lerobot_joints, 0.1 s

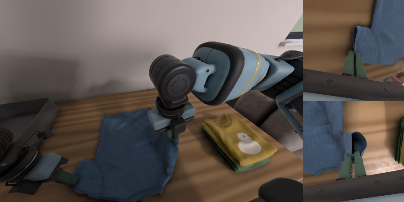R joints 139 34 -87 123 105 -101 86, 404 -136 877, -1 -14 -99, 7 -99 14, 7. L joints 121 62 -85 130 101 -74 51, 396 187 788, -9 -35 -93, -24 -90 37, 3. Torso joints 255. Base. Head -16 38. Camera 242 -23 1167, 76 -21 -62, -27 -96 0
{"right_j1.pos": 139.3, "right_j2.pos": 33.9, "right_j3.pos": -86.6, "right_j4.pos": 122.7, "right_j5.pos": 105.4, "right_j6.pos": -101.1, "right_j7.pos": 85.8, "right_grip.pos": 7, "left_j1.pos": 120.5, "left_j2.pos": 62.3, "left_j3.pos": -85.3, "left_j4.pos": 129.8, "left_j5.pos": 101.1, "left_j6.pos": -74.4, "left_j7.pos": 50.7, "left_grip.pos": 2, "t1.pos": 254.6, "forward.pos": 0.0, "left.pos": 0.0, "turn_left.pos": 0.0, "pan.pos": -15.7, "tilt.pos": 38.3}

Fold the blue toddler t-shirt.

{"right_j1.pos": 141.2, "right_j2.pos": 26.1, "right_j3.pos": -87.5, "right_j4.pos": 117.9, "right_j5.pos": 107.4, "right_j6.pos": -101.2, "right_j7.pos": 91.6, "right_grip.pos": 7, "left_j1.pos": 119.4, "left_j2.pos": 64.5, "left_j3.pos": -85.0, "left_j4.pos": 128.9, "left_j5.pos": 104.5, "left_j6.pos": -71.4, "left_j7.pos": 46.6, "left_grip.pos": 1, "t1.pos": 254.0, "forward.pos": -0.2, "left.pos": 0.0, "turn_left.pos": 0.0, "pan.pos": -15.7, "tilt.pos": 38.3}
